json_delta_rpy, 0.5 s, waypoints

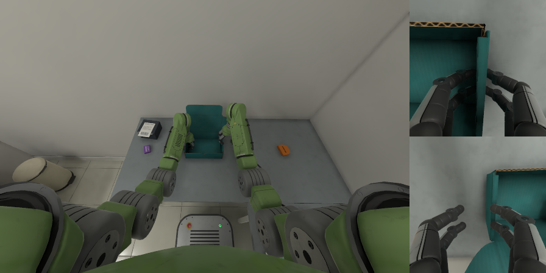R 561 -140 96, 3 1 -100, 2 100 1, 46, tips 19 -32 147, 18 30 146, -18 32 147, -18 -32 146. L 562 114 22, 0 0 -100, 2 100 0, 11, tips 19 18 144, 18 -9 143, -18 -9 144, -18 17 144. Base. Head 0 55. Camera 104 0 794, 57 0 -82, 0 -100 0

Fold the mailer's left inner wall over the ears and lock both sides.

{"right": {"position": {"x": -1.4, "y": 0.0, "z": -6.9}, "rotation": {"roll": -0.9, "pitch": -0.2, "yaw": -0.1}, "grip": 0.42, "thumb": {"thumb_x": 0.0, "thumb_y": 0.5, "thumb_z": -0.8}, "index": {"index_x": 0.0, "index_y": 6.4, "index_z": 2.0}, "middle": {"middle_x": 0.0, "middle_y": 0.4, "middle_z": 0.0}, "ring": {"ring_x": 0.0, "ring_y": -0.3, "ring_z": 0.1}}, "left": {"position": {"x": -0.4, "y": 1.0, "z": -2.1}, "rotation": {"roll": 0.0, "pitch": 0.2, "yaw": 0.0}, "grip": 0.38, "thumb": {"thumb_x": 0.0, "thumb_y": 8.3, "thumb_z": 2.0}, "index": {"index_x": 0.0, "index_y": -28.6, "index_z": 2.8}, "middle": {"middle_x": 0.0, "middle_y": -25.4, "middle_z": 3.0}, "ring": {"ring_x": 0.0, "ring_y": 9.9, "ring_z": 2.8}}, "base": {"forward": -0.1, "left": 0.0, "turn_left": 0.0}}
